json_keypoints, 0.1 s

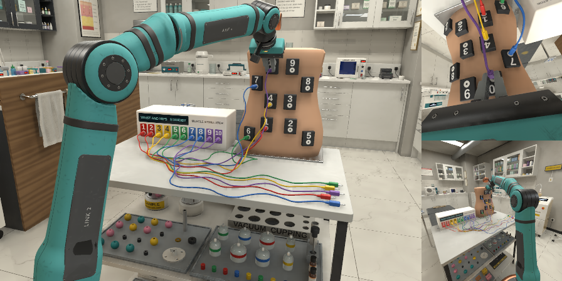R 625 -595 348, 63 -33 -70, 46 89 0, 12. Camera -531 -265 411, 96 -10 -27, -10 -100 0
{"arm": {"points": [549.6, -556.1, 432.8, 617.9, -609.3, 348.2, 632.6, -580.8, 348.2]}}

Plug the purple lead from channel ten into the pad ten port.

{"arm": {"points": [561.1, -561.3, 432.9, 632.5, -609.3, 348.6, 641.6, -591.5, 348.6]}}
